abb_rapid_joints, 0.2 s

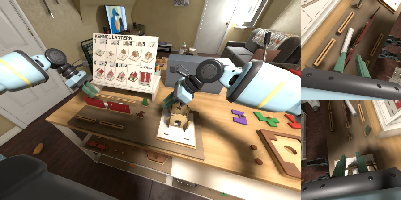R joints 122 22 -87 88 107 -62 -28, 542 39 959, 0 58 -81, 100 1 1, 28. L joints 120 69 -86 78 117 -83 -60, 549 431 930, 10 -49 -87, -93 -34 9, 28. Torso joints 361. Base. Head 15 42. Camera 211 22 1269, 72 19 -67, 26 -97 0
T_ROB_R: MoveAbsJ [122.4,22.2,-86.8,88.5,107.0,-61.8,-27.5], vmax, fine, tool0;
T_ROB_R: g_MoveTo 28.0;
T_ROB_L: MoveAbsJ [119.6,68.6,-85.8,77.6,117.2,-83.2,-60.3], vmax, fine, tool0;
T_ROB_L: g_MoveTo 28.5;
Set_torso [361.5];
Set_base [0.0,0.0,0.0];
Set_head [15.0,42.0];

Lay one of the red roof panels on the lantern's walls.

T_ROB_R: MoveAbsJ [122.5,14.5,-87.7,83.2,105.4,-59.5,-25.0], vmax, fine, tool0;
T_ROB_L: MoveAbsJ [118.6,66.9,-84.6,63.8,120.4,-90.8,-79.7], vmax, fine, tool0;
Set_torso [360.1];
Set_base [0.0,0.2,0.0];
